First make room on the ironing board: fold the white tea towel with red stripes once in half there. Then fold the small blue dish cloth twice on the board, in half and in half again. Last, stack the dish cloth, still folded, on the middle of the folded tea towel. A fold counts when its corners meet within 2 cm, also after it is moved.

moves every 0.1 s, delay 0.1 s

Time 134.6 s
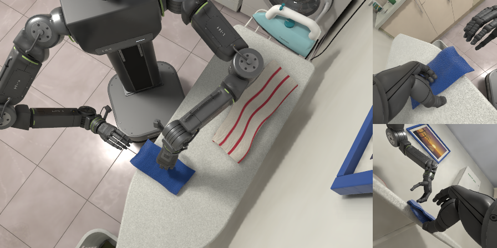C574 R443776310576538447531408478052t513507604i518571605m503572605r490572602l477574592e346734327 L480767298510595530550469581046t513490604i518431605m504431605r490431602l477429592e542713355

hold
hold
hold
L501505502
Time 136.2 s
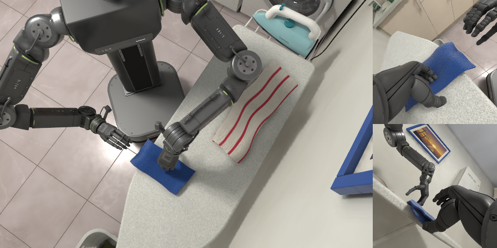C574 R443776310576538447531408478052t513507604i518571605m503572605r490572602l477574592e346734327 L480774298510595530550469581044t513490604i518433606m503433605r490432602l477429592e542716355

L498501497r500499500
L496501495i500498500m500498501
L496501494m500496501
L495500493i500495500
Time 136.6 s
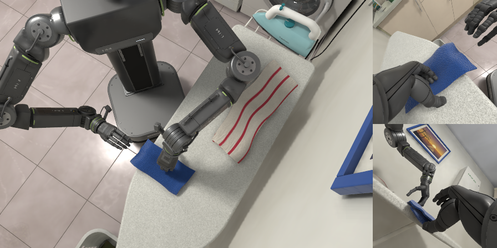C574 R443776310576538447531408478052t513507604i518571605m503572605r490572602l477574592e346734327 L480774297510595530550469581042t513490604i517435606m503435605r490432602l477429592e540716354

L495500494m500494501r499498500
Li501494500
Li501494500m500494501
Li501494499m500494500r500498501
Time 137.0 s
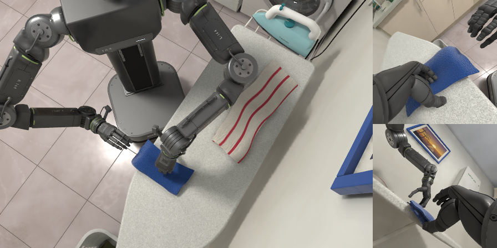C574 R443776310576538447531408478052t513507604i518571605m503572605r490572602l477574592e346734327 L478774295510595530550469581044t513490604i518434605m503434605r489432602l477429592e539716353

Li501494499m500493500
L499501500
Li500495500
Li500496501m500495501
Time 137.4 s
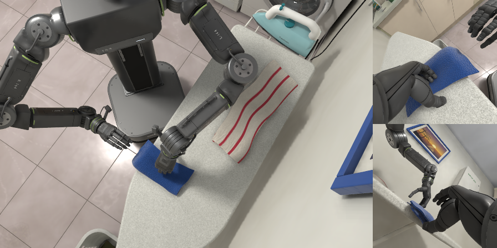C574 R443776310576538447531408478052t513507604i518571605m503572605r490572602l477574592e346734327 L478774295510595530550469581046t513490604i518431604m503432605r489431603l477429592e539716353

Lr500498500
L500495500
L501488499
L506482497500500500500i500497500m500496501
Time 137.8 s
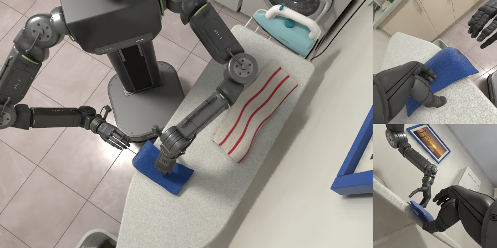C574 R443776310576538447531408478052t513507604i518571605m503572605r490572602l477574592e346734327 L478773295510595530550469581047t513490604i518430605m503430605r489431603l477429592e539716353

L513479495i500501500r500501500
L524482493i500503500m500503500
L533488489i500504500m500504499
L536497488m500504499
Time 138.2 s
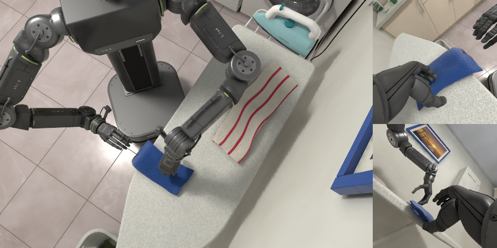C574 R443776310576538447531408478052t513507604i518571605m503572605r490572602l477574592e346734327 L485767292510595530550469581047t513490604i518431605m503430605r489431603l477429592e541713354

L533506488m500502500
L523513492
L512517496e499504500
L504516500e498505499
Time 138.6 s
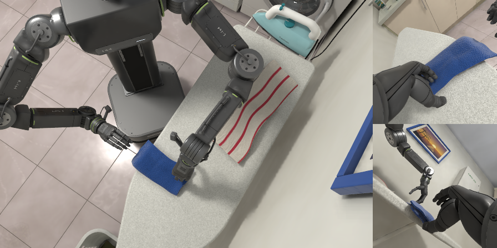C574 R443776310576538447531408478052t513507604i518571605m503572605r490572602l477574592e346734327 L494770288510595531550469581045t513490604i518432605m503432605r489431603l477429592e542715355

L500514501
L498509500
L497505497
L496502494
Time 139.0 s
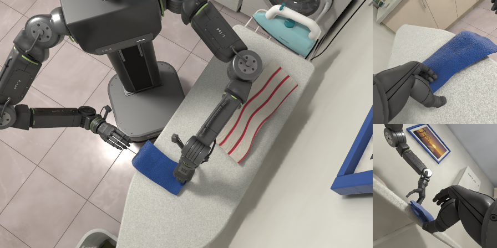C574 R443776310576538447531408478052t513507604i518571605m503572605r490572602l477574592e346734327 L494774287510595530550469581044t513490604i518433605m503433605r489431603l477429592e542716355

L495501492
L494500492i500498500m500497500
L495500492i500497500m500496500r500500499
L496500495i500496500
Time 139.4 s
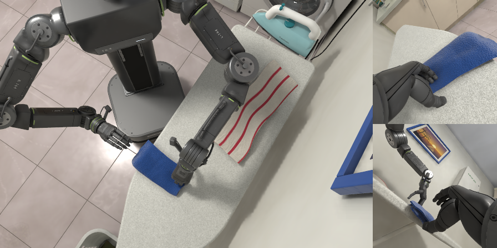C574 R443776310576538447531408478052t513507604i518571605m503572605r490572602l477574592e346734327 L492774284510595530549469581043t513490604i518434605m503434604r489432602l477429592e539716353

Lm500495501
Li500495500r500499500
Lm500495501
Lm500495501
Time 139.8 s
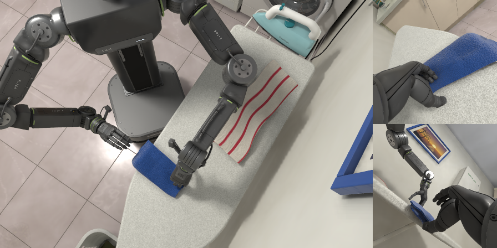C574 R443776310576538447531408478052t513507604i518571605m503572605r490572602l477574592e346734327 L492774284510595530550469581044t513490604i518433605m503433605r489431602l477429592e538716352

hold
L499495501m500495501
L499488502i500496500
L495480506m500495501
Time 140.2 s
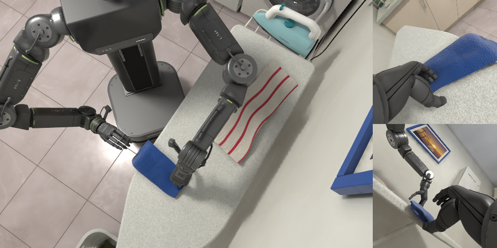C574 R443776310576538447531408478052t513507604i518571605m503572605r490572602l477574592e346734327 L491773284510595530549469581047t513490604i518430605m503430605r489431602l477429592e538716352

L489476512i500500501m500498501
L479480521i500502500m500502500
L469487529i500503500m500504499
L462494535e502495501
